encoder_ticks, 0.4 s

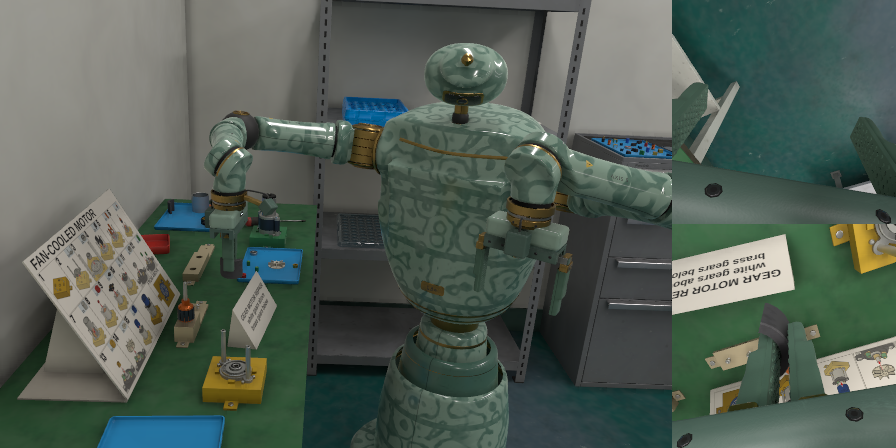R joints 112 47 -98 94 -118 109 -109, 551 -263 183, -1 0 -100, 87 50 -1, 9. L joints 117 58 -86 108 149 -129 98, 481 288 268, 0 0 -100, 0 100 0, 110. Torso joints 232. Base. Camera 1346 541 672, -78 -54 -33, -58 81 5
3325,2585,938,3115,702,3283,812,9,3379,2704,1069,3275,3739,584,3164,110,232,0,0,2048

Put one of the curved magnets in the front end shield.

3324,2589,938,3115,702,3281,810,6,3381,2699,1067,3275,3740,583,3169,110,232,11,59,2117
